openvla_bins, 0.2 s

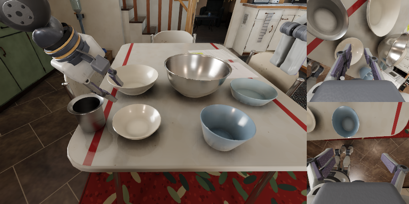R 257 -48 214, 0 79 61, 100 3 -4, 120. L -111 -38 395, 30 42 86, 50 -84 23, 36. Camera 360, 0 -79 -61

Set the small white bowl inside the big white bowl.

128 128 128 128 128 128 255 124 157 111 129 133 133 76
